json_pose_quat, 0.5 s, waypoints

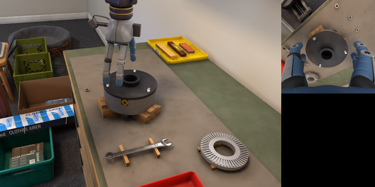R 799 232 142, -1 1 -100, 55 84 0, 126, tips 18 -76 146, 18 76 145, -18 75 146, -18 -76 146. Base. Camera 617 -377 483, 31 77 -56, 94 -35 4
{"arm": {"position": [0.799, 0.232, 0.142], "rotation": [0.005, -0.286, -0.958, -0.002], "gripper": 0.126, "thumb": [0.018, -0.076, 0.146], "index": [0.018, 0.076, 0.145], "middle": [-0.018, 0.075, 0.146], "ring": [-0.018, -0.076, 0.146]}, "base": [0.000, 0.000, 0.000]}

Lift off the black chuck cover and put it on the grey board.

{"arm": {"position": [0.821, 0.210, 0.142], "rotation": [0.005, -0.499, -0.867, -0.001], "gripper": 0.107, "thumb": [0.018, -0.065, 0.146], "index": [0.018, 0.055, 0.147], "middle": [-0.018, 0.055, 0.147], "ring": [-0.018, -0.054, 0.147]}}
